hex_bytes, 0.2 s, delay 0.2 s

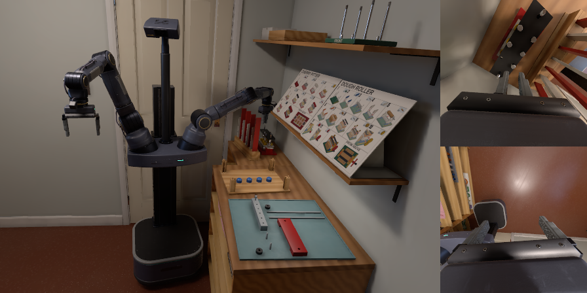R -570 422 1125, 0 100 0, -96 0 -29, 110. L 369 563 1971, 1 100 1, -80 1 -60, 21. Base. Camera 772, 2 37 93, 100 -7 0

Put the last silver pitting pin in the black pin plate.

8008008008008008000009509D66287EC825780C6C800800800
